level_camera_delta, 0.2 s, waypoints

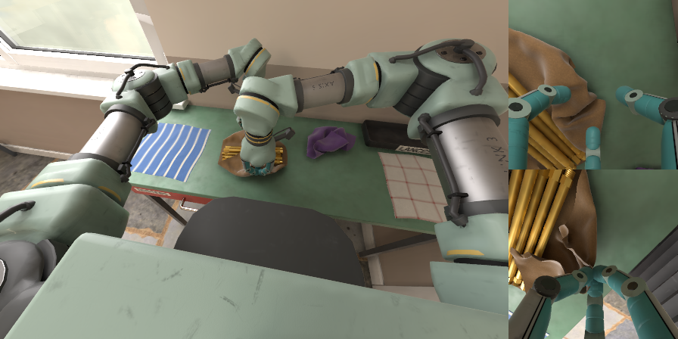R 11 424 283, 1 100 7, -6 7 -100, 0, tips 0 -7 147, 7 3 149, -2 4 148. L 0 445 513, 1 99 12, 6 -12 99, 56, tips 0 36 147, 31 -18 147, -31 -18 147. Base. Head 10 56. Camera 1248, 0 83 56, 100 0 0

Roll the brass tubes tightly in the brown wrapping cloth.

R500500500500500500552t500532476i459478459m537477460 L499517496496500501499t500500500i500500500m500500500
